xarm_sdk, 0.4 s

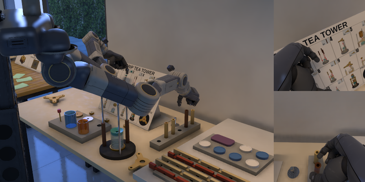R 682 79 162, -4 50 -86, 100 8 0, 20, tips 15 22 125, 15 71 126, 6 44 75, -10 40 66, -21 39 60. L 462 401 247, 11 -41 -91, -97 -26 0, 45, tips 15 -6 124, 15 -87 126, 6 -43 74, -10 -40 66, -21 -39 60. Base. Camera -14 -1236 772, 31 89 -35, 94 -33 -2
right.set_servo_cartesian([681.8, 78.7, 161.6, -180.0, -30.4, 94.9])
right.set_gripper_position(179)
right.move_thumb(14.9, 22.3, 124.6)
right.move_index(15.0, 71.3, 125.7)
right.move_middle(6.1, 43.7, 74.5)
right.move_ring(-9.9, 40.3, 65.9)
right.move_little(-21.2, 39.0, 59.7)
left.set_servo_cartesian([462.5, 400.7, 246.7, 179.9, -24.9, -74.9])
left.set_gripper_position(396)
left.move_thumb(14.9, -5.7, 124.4)
left.move_index(14.9, -87.4, 125.5)
left.move_middle(6.2, -43.4, 74.0)
left.move_ring(-9.6, -39.9, 65.7)
left.move_little(-21.0, -38.6, 59.7)
base.move(0.0, 0.0, 0.0)

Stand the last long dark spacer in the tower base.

right.set_servo_cartesian([695.9, 77.5, 127.8, -180.0, -30.4, 94.9])
right.set_gripper_position(180)
right.move_thumb(15.1, 22.2, 124.5)
right.move_index(14.8, 71.5, 125.7)
right.move_middle(5.9, 43.8, 74.3)
right.move_ring(-10.0, 40.0, 65.5)
right.move_little(-20.9, 39.1, 59.9)
left.set_servo_cartesian([462.5, 400.5, 246.8, 179.8, -24.9, -74.9])
left.set_gripper_position(397)
left.move_thumb(14.8, -5.8, 124.4)
left.move_index(14.9, -87.5, 125.5)
left.move_middle(6.2, -43.5, 73.8)
left.move_ring(-9.6, -39.9, 65.8)
left.move_little(-20.7, -38.6, 59.7)
base.move(-0.1, 0.0, 0.0)
